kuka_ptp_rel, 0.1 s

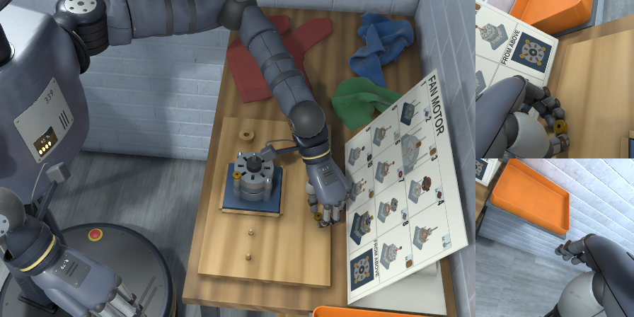R joints 99 76 -65 136 -96 93 -121, 404 -271 277, 0 0 -100, 100 0 0, 96, tips 15 -12 123, 21 106 124, 4 106 125, -13 107 122, -28 104 102. L joints 83 43 -97 86 80 -41 9, 627 166 30, 0 0 -100, -79 61 0, 19, tips 15 -28 125, 24 -65 125, 6 -59 125, -10 -40 66, -21 -39 60. Torso joints 630. Camera 721 -523 1049, -24 58 -78, 92 38 0

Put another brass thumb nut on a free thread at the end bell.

L: GRIP(17.6)
L: SET_middle({middle_x 0.0, middle_y 1.4, middle_z 0.0})
